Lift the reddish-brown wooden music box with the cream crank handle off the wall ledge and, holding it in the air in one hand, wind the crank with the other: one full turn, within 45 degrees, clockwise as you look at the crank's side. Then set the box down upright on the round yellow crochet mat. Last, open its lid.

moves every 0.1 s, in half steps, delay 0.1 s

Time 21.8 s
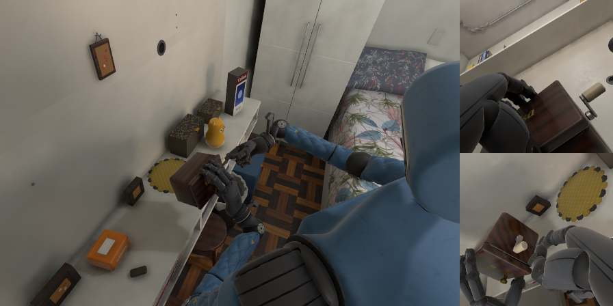C542 R519649402471505404419552527000t535577595i530610621m506540565r487538559e620638400 L494647384413495548496600502096t517515621i529395623m506398625r482395621e496665292

R502480479 Lt497475503i499533503r499506502
R506472486 Li499533503r499506501
R506468492 Li499533503r499506501
R501466499 Li499533503r499505501
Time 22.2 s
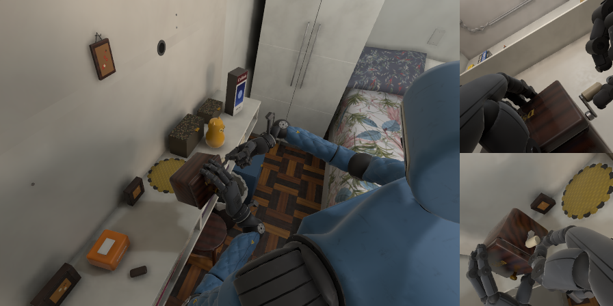C542 R519645399471505404419552527000t535577595i530610621m506540565r487538559e621639400 L494647384413495548496600502096t517515621i529395623m506398625r482395621e496665292

R494466503 Li499533503r499506502
R489470505500498500500 Li499533503r499506502
R483474508 L501494499501500504500i499533503r499506502
R480480511 Li499533503r498505501
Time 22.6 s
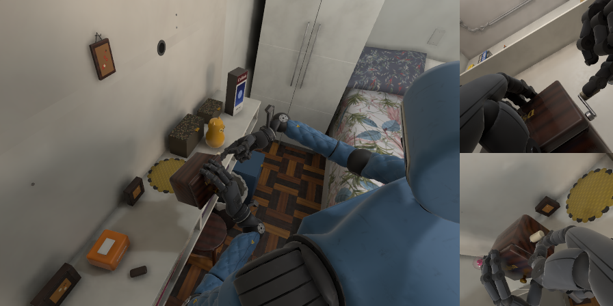C542 R517639400471505404419552527000t535577595i530610621m506540565r487538559e620636402 L494647384413495548496600502096t517515621i529395623m506398625r482395622e496665292

R477486511 Li499533503r498505501
R476494512 Lt498475503i499533503r498505501
R476500512 Li499533503r498506501
R478510512 Li499533503r498506501
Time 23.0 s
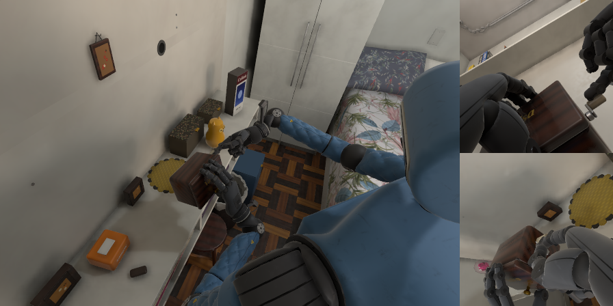C542 R511637403472504404419552526000t535577595i530610621m506540565r487538559e613632402 L494647384413495548495600503096t517515621i529395623m506398625r482395621e496665293

R481516509 Li499533503r498506501
R484522507 Li499533503r498506502
R490524504 Li499533503r498506502
R497526503 Li499533503r498506502
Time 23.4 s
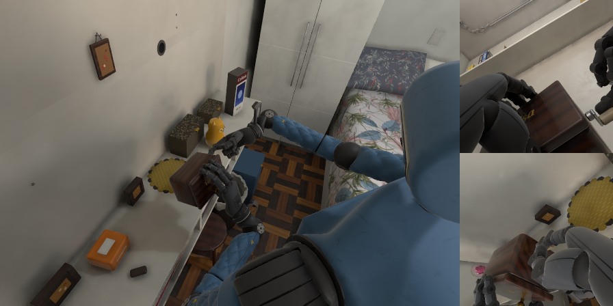C542 R507642405472504404419552526000t535577595i530610621m506540565r487538559e606629401 L493647384413495548495600502096t517515621i529395623m506398625r482395621e496665293

R504528499 Li499534503r498506501
R510528493 Li499534503r498505501
R516524491 Li499534503r498505501
R522520488 Li499534503r498506501
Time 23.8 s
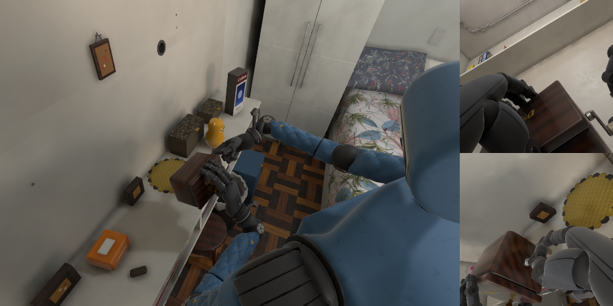C542 R507648405472505404419552526000t535577595i530610621m506540565r487538559e604630399 L493647384413495548495600502096t517515621i529395623m506398625r482395621e496665292

R527516485 Li499534503r498506502
R530508482 Li499534503r498506502
R530500482 Li499534503r498506502
R529492481 Li499534503r498505501
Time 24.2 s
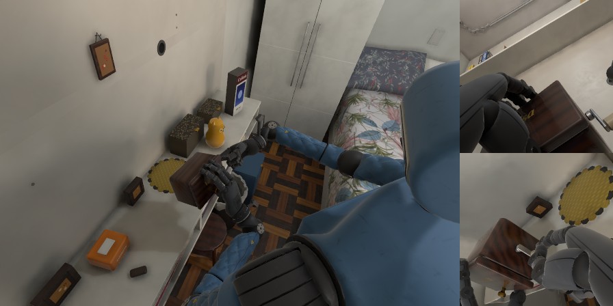C542 R512652402471505404419552527000t535577595i530610621m506540565r487538559e611635399 L494647384413495549495600503096t517515621i529395623m506398625r482395622e496665292

R527486482 Li499534503r498505501
R524480485 Li499534503r498505501
R522474488 Li499534503r498506501
R516470491i500499500 Li499534503r497506501
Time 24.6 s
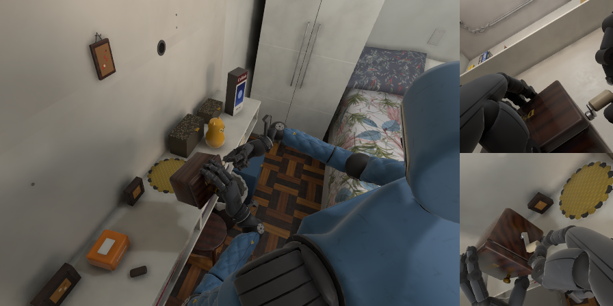C542 R517649399471505404419552527000t535577595i530610620m506540565r487538559e619638399 L494647384413495549495600503096t517515621i529395623m506398625r482395622e496665292

R511470495 Li499534503r497506501
R508476500 Li499534503r497506501
R508488509 Li499534503r497506502
R512500522 Li499534503r497506502
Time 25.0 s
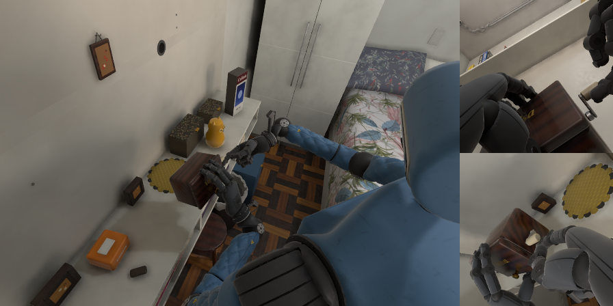C542 R520644399471505404419552527000t535577595i529609620m506540565r487538559e622638401 L494647384413495548495600503096t517515621i529395623m506398625r482395621e496665293

R519508534 Li499534503r497506502
R527514549 Li499534503r497506501
R528512553 Li500534503r497505501
R524508543i500501500 Li500534503r497505501
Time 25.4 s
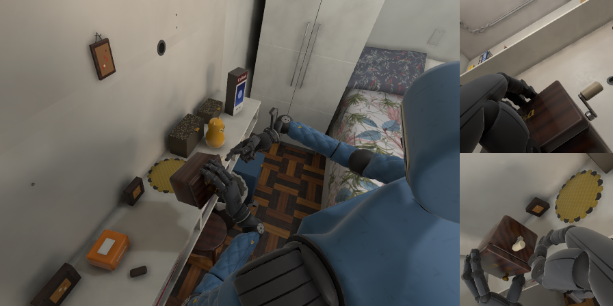C542 R524647408471505404419552527000t535577595i529609620m506540565r487538559e622636402 L494647384413495548495600503096t517515621i529395623m506398625r482395621e496665293

R516506529 Li500534503r497506502
R508502512 Li500534503r497506502
Li500534503r497506502
R503496497 Lt498475503i500534503r497505501
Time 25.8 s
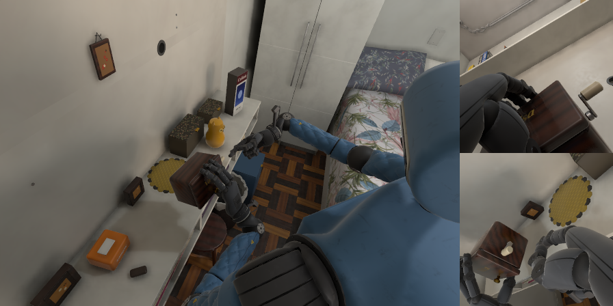C542 R526648414472505404419552527000t535577595i530610620m506540565r487538559e620634403 L494647384413495548495600503096t517515621i529395623m506398625r482395622e496665293

Li500534503r497505501
R506496500 L501494501i500534503m500520500r497506501
R508498509 L498498510501500501500i500534503r497506501
R514498517 L497506523500500500500i500534503r497506501
R516496526 L493516539499500499500i500534503r497506502
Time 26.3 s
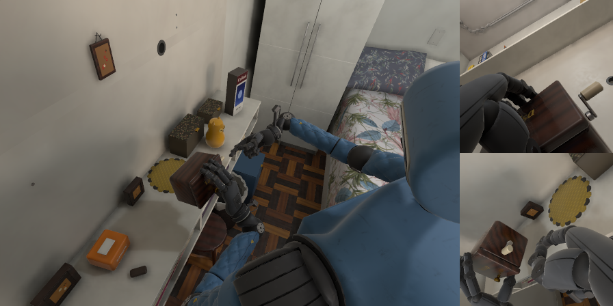C542 R527648415472505404419552527000t535577595i530610620m506540565r487538559e620633404 L493648385413495548496600503096t517515621i529395623m506398625r482395621e497665293

R519496529 L490522556497500497500i500534503r497506502
R518496525 L486528569497500497500i500534503r497506502
R514496517 L484532576497500497500i500534503r497506501
R507496507 L483534575496500496500i500534503r497506501
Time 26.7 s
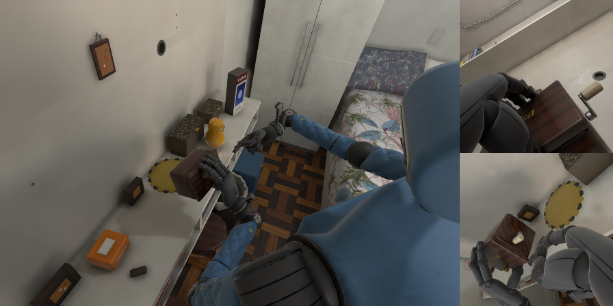C542 R530648421471505404419552527000t535577595i530610620m506540565r487538559e619630405 L491654397412499548499600501096t517515621i529395623m506398625r482395622e501665303

L477534569494500494500i500534503r497506501
L467532559493500493500i500534503r497506501
L462530547493500490500i500534503r497506502
L461524534493500490500i500534503r497506502
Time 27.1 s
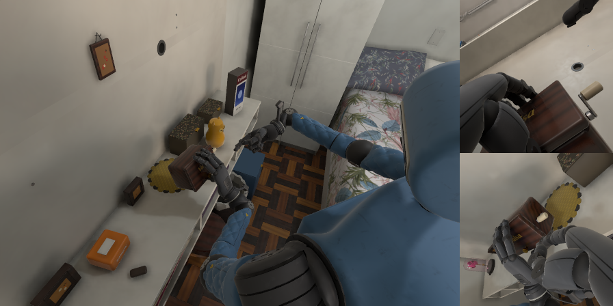C542 R531648423472505404419552527000t535577595i530610620m506540565r487538559e619629405 L485663413412505548504600496096t517515621i529395623m506398625r482395621e507661317

L464518523495500491500i500534503r497506502
L473510512496500493500i500534503r497506501
L484502504499500496500i500534503r497506501
L494496500i500534503r497506501
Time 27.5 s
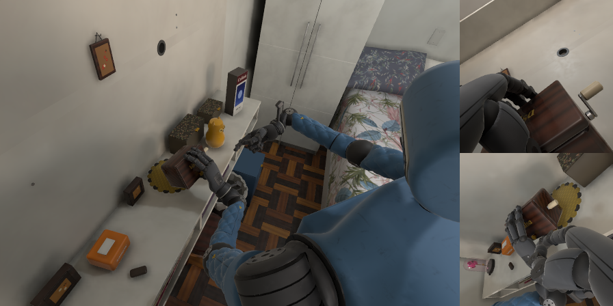C542 R531648423472505404419552527000t535577595i530610620m506540565r487538559e619629405 L477670419413515547512599492096t517515621i529395623m506398625r482395622e508658322

Li500534503r497506501
Li500534503r497506502
Li500534503r497506502
Li500534503r497506502
Li500534503r496506501
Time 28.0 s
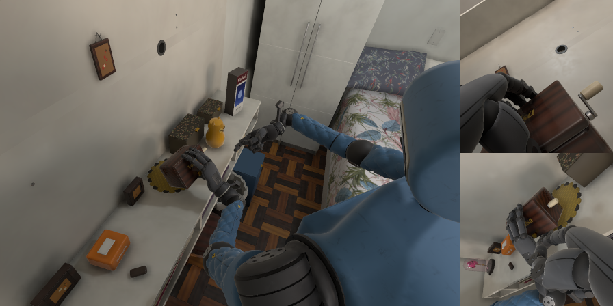C542 R531648423472505404419552527000t535577595i530610620m506540565r487538559e619629405 L476670419413516547513599492096t517515621i529395623m506398625r482395622e507658322

Li500534503r496506501
Li500534503r496506501
L503490497i500534503r496506502
Li500534503r496506502
L502492496i500534503r496506502
Li500534503r496506501
L499498499499500501500i500534503r496506501
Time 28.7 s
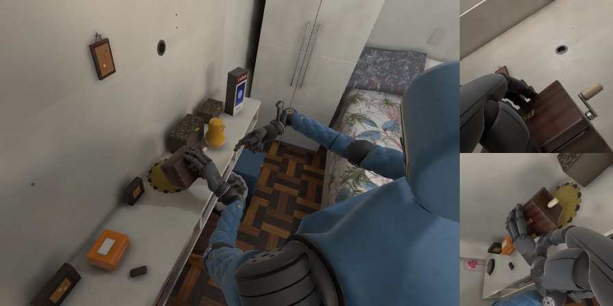C542 R531648423472505404419552527000t535577595i530610620m506540565r487538559e619629405 L476670419413516547513599492096t517515621i529395623m506398625r482395622e507658322

L494502503497500497500i500534503r496506501
L486512505496500493500i500534503r496506501
L479520509495500491500i500534503r496506502
L477524511493500487500i500534503r496506502
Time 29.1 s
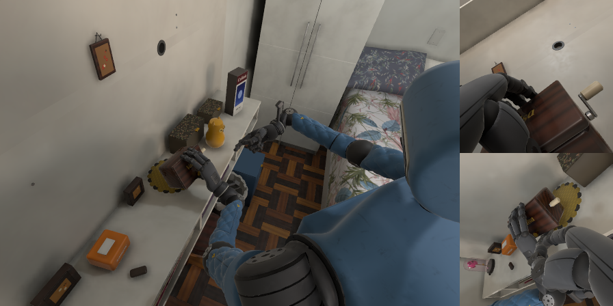C542 R531648423472505404419552527000t535577595i530610620m506540565r487538559e619629405 L474672420414520547517598489096t517515621i529395623m506398625r482395622e507658323

L478520512492500486500i500534503r496506502
R504496496 L481512509489500483500i500534503r496506501
L481504507489500480500i500534503r496506501
L481498507486500477500i500534503r496506501
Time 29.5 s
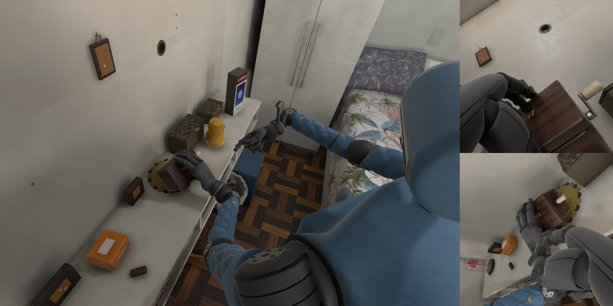C542 R531648423472505404419552527000t535577595i530610620m506540565r487538559e619629405 L469679423417534544529594482096t517515621i529395623m506398625r482395622e507657324

L481492509485500476500i500534503r496506502
L479490509485500473500i500534503r496506502
L479492509484500471500i500534504r496506502
L480492511482500473500i500534504r496506501
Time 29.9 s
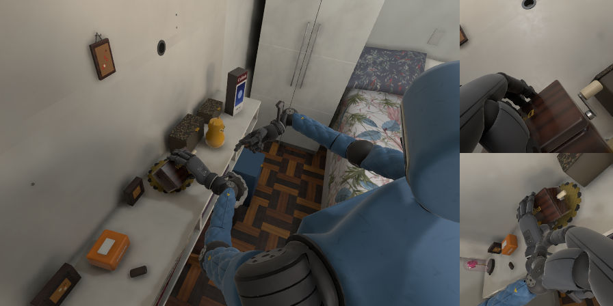C542 R531648423472505404419552527000t535577595i530610620m506540565r487538559e619629405 L464680426426555540547584473096t517515621i529395623m506398625r482395622e505657323

L480494511482500473500i500534504r496507501
L477496511484502471500i500535504r496507501
L477498511484502471500i500535504r496506502
L479498509484500471500i500535504r496507502
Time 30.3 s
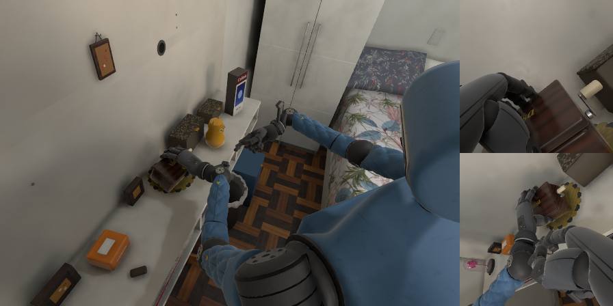C542 R531648423472505404419552527000t535577595i530610620m506540565r487538559e619629405 L459681428441575531565567463096t518515621i529394623m506397626r482395622e503656324

L480500511484500471500i500535504r496507502
L480502511482500473500t497475503i500535504r496507501
L481502509484500474500i500535504r496507501
L487502507489500480500i500535504r496507501
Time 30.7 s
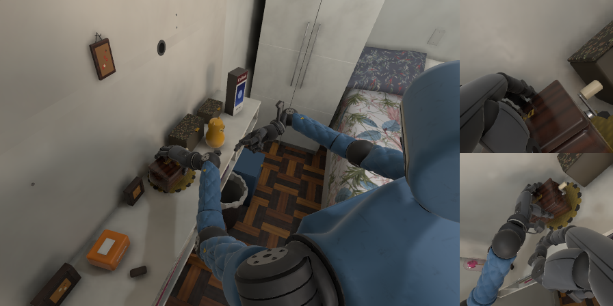C542 R531648423472505404419552527000t535577595i530610620m506540565r487538559e619629405 L455683431460589521578545456096t518515621i529394623m506397626r482395622e501651330

L491498503493500487500i500535504r496507502
L497496500496500493500i500535504r496507502
Li500535504r496507502
Li500535504r496507502
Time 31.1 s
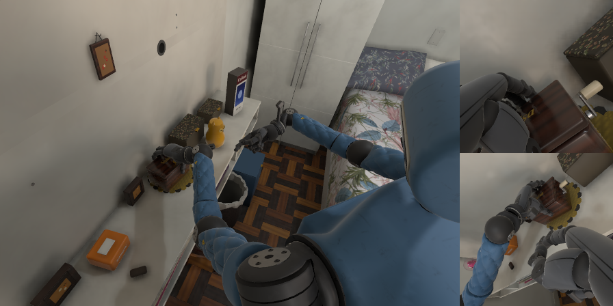C542 R531648423472505404419552527000t535577595i530610620m506540565r487538559e619629405 L453684432471594516582533453096t517515621i529394623m506397625r482394622e500646334

Li500535504r496507502
L500494497501500501500i500535504r496507502
Li500535504r496507502
Li500535504r496507502
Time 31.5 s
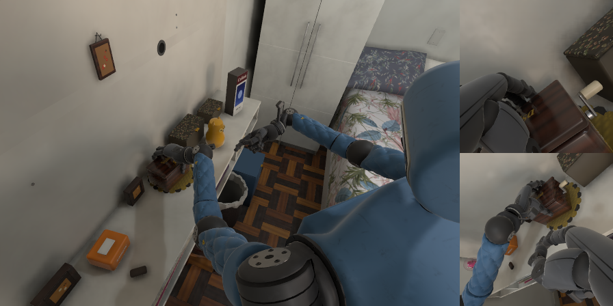C542 R531648423472505404419552527000t535577595i530610620m506540565r487538559e619629405 L453684432470594516582534454096t517515621i529394623m506397625r482394622e500647334

Li500535504r496507502
Li500535504r496507501
L502494496501500501500i500535504r496507501
Li500535504r496507501
Li500535504r496507502
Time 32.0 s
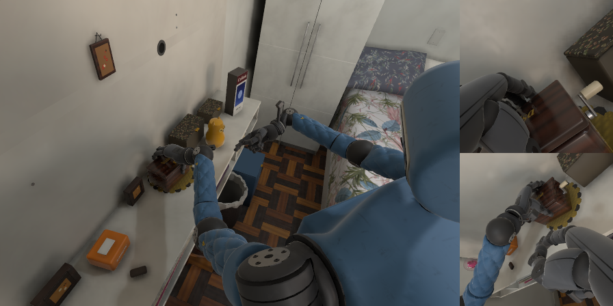C542 R531648423472505404419552527000t535577595i530610620m506540565r487538559e619629405 L453684432469594517581535454096t517515621i529394623m506397625r482394621e500647334

Li500535504r496507502
L500496500499500499500t498478503i499528504m500518500r498506502
Lt499490502i500514503m500509500r498503501
Lt500501500i500499500m500500501r500500499
Li500499500m500499501r500499499
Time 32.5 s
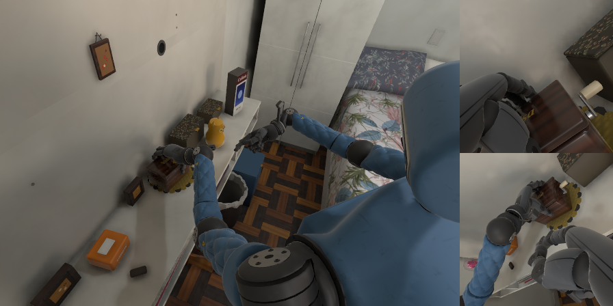C542 R531648423472505404419552527000t535577595i530610620m506540565r487538559e619629405 L453684432469594517581535454096t517515621i529393623m506397625r482394622e500647334

L500496497t500501500i500499499m500499500r500498499
Lt500499501i500499499m500498499r500498499
Lt501500500i500497498m500497498r500496498
L500498497t500506496i501489492m500491494r499491495
